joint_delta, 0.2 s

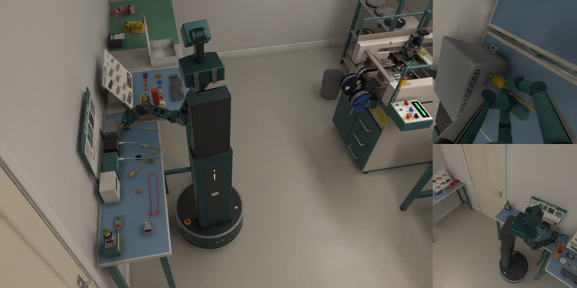R joints -46 16 76 -119 37 -65, 383 466 905, 10 55 -83, -15 -81 -56, 17, tips 0 29 106, 8 5 148, -10 6 148. Torso joints 765. Base. Camera -1386 349 2606, 63 -19 -75, -31 -95 -1

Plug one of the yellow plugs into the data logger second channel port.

R498502496506495493503t500500501i480489485m520488484 B500500500
